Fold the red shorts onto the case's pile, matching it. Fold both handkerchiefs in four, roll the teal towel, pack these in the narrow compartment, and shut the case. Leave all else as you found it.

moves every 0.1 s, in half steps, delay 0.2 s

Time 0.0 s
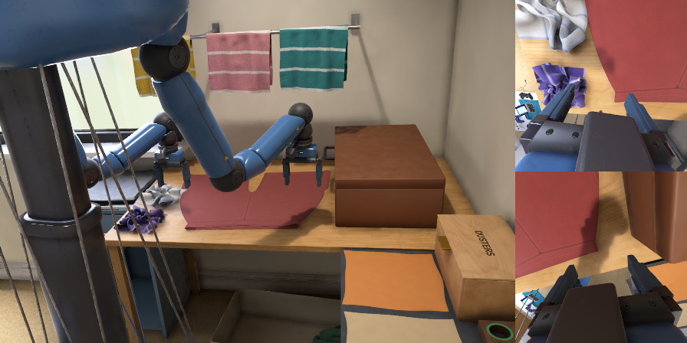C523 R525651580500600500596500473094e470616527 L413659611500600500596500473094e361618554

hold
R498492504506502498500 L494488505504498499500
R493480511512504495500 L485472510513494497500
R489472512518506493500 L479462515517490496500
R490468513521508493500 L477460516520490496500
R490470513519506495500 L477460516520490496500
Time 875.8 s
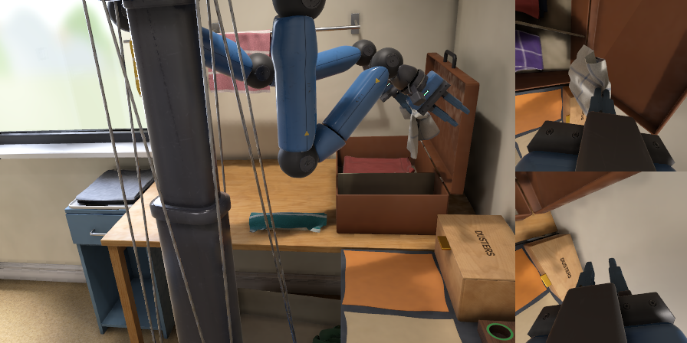C523 R622585519578562488561421490029e517597501 L611595577563577490576436488003e496554562

R500500500 L500500500
hold
R500502500 L499500498
hold
L500502500
R499500498 L500502500
R499502498 L500502500
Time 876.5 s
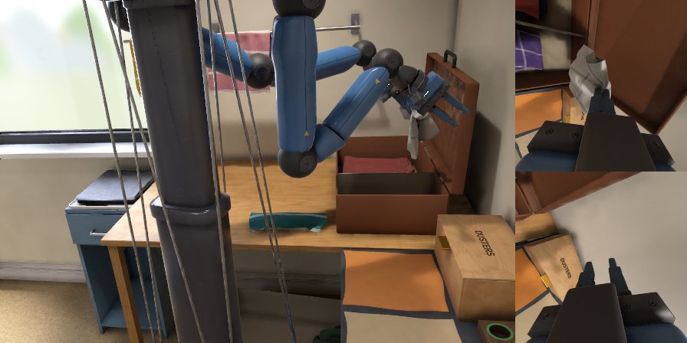C523 R622586519578562488561421490029e517597501 L611596577563577490576436488003e496554562

R500502500e503508500 Le500508500
R500502500 L500502500
R498502501 L500502500
R500502500 L500502500
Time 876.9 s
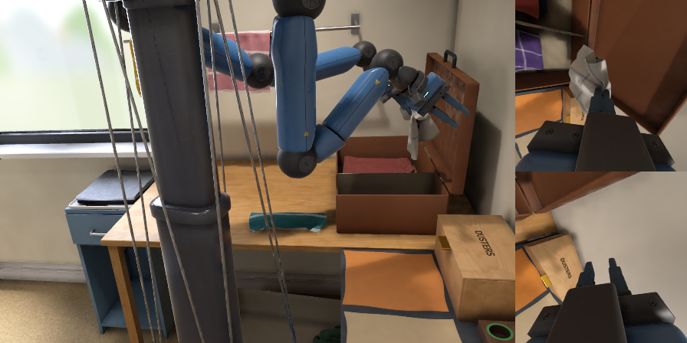C523 R622586519578562488561421490029e517598501 L611596577563577490576436488003e496555562

R500504500
Re501508502 L497504500e498510501
R499504498 Le500510500
R500504500 L500504500
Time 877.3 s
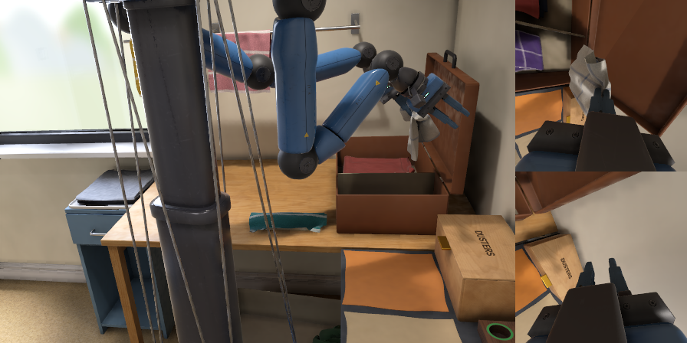C523 R622587519578562488561421490029e517599501 L611597577563577490576436487003e496555562

R500502500
R500504500e500506500 L500504500e500508500
R499504498e501510502 L500504500e500510500
R497504500e501508502 L500506500
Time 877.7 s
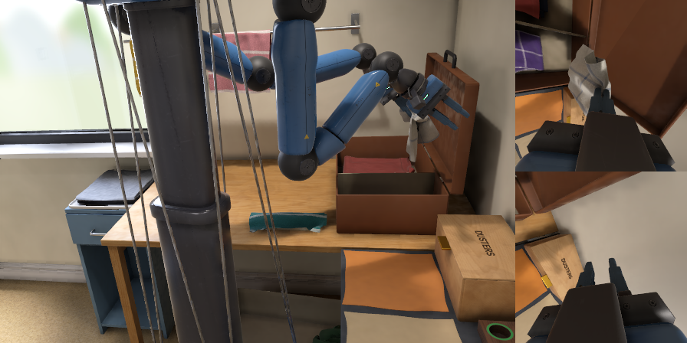C523 R622588519578562488561421490029e517600501 L611598577563577490576436488003e496556562

R500504500e500504500 L500504500
R500504500e500504500 L499504498
R500504500e500506500 L499504498
R500506500e500506500 L500506500
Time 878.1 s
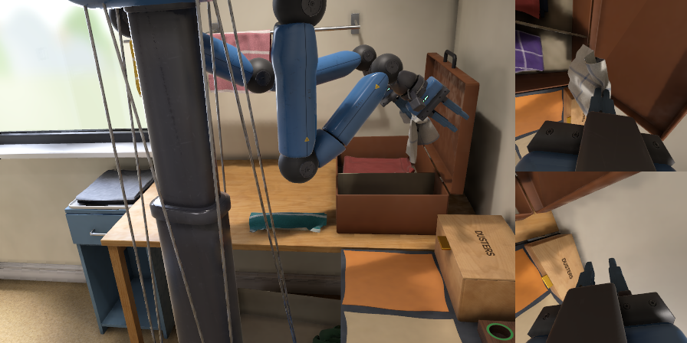C523 R622589519578562488561421490029e517601501 L611599577563577490576436488003e496558562

R500506500e500506500 L500506500
R500506500e500506500 L500504500
R500506500e500506500 L500506500
R498506501e500508500 L500506500
